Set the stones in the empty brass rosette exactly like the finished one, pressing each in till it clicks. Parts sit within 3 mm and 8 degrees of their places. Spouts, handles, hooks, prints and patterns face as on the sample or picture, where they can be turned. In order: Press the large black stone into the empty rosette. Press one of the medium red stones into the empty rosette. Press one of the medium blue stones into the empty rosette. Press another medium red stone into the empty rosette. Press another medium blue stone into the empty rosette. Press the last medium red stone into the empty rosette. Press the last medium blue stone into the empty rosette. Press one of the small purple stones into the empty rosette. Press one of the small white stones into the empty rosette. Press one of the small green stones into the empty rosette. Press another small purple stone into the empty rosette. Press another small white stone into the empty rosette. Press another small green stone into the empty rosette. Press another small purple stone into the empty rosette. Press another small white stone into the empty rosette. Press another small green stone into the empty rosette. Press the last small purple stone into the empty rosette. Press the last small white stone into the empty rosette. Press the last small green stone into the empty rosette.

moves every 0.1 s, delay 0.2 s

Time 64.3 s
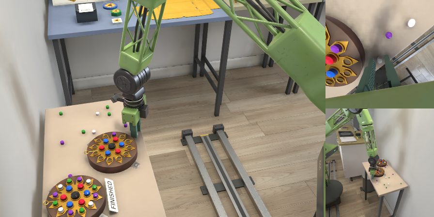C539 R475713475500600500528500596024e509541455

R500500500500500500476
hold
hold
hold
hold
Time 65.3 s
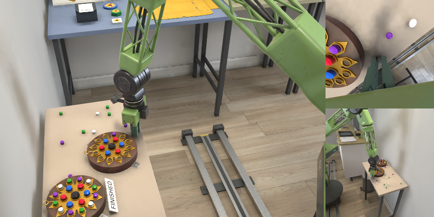C539 R475714475500600500527500596011e509542455

R498470497500485500500
R489471488500484500500
R480477478500484500500
R477489474500484500500
R479499478500484500500
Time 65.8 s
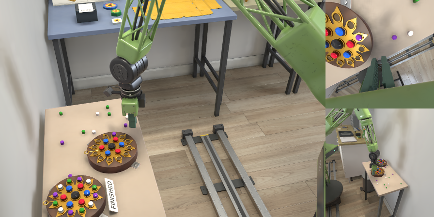C539 R472701471500600500502500600011e514533450

R486505486500486500500
R494507493500489500500
R499504498500494500500
hold
hold
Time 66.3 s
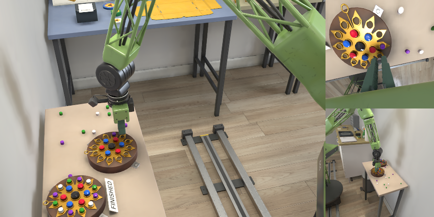C539 R465701463500600500477500597011e509533442

hold
R500504500
R500508500
R500510500
R500509500
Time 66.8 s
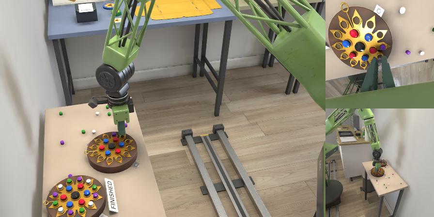C539 R465702463500600500476500597011e509533442

R500507500
R500506500
R500506500
R500507500
R500507500
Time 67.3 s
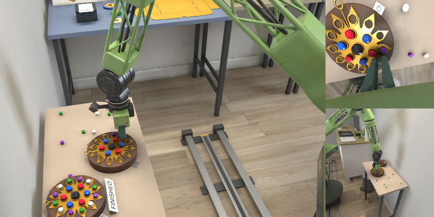C539 R465706463500600500476500597011e506537443

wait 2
R501504500
R501502500500500500510
R501502500500500500505
R500501500
hold
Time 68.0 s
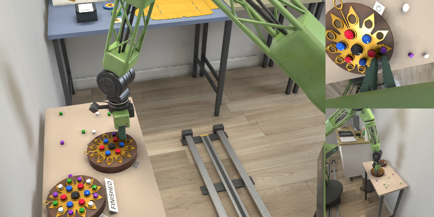C539 R465706463500600500476500597016e506537443

R500500500
R500495500
R499488500500500500508
R494479502
R486476505
R473485510
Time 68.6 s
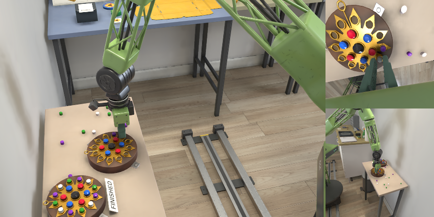C539 R464704463500600500476500597017e507535442

R462496515
R457508517
R458512517
R458516516
R460518515
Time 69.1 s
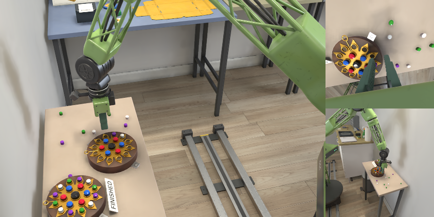C539 R447699470501600500476500597024e505538442

R466517513
R474515510
R485512506
R492508503
R497504502
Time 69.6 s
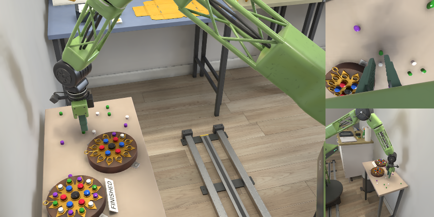C539 R429708477501600500476500597024e495553446

hold
hold
hold
R500507500
R500514500
R500513500
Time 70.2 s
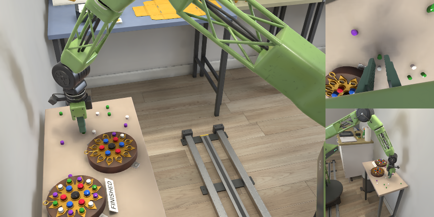C539 R428709477500600500476500597024e494556447

R500507500
hold
hold
R501500500500500500476
hold
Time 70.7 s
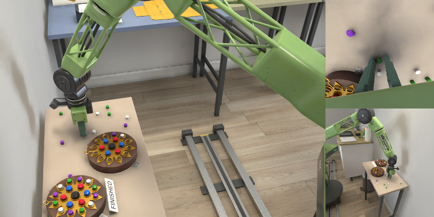C539 R428714477500600500476500597024e492559447

R500500500
hold
hold
hold
R500499500500499500500
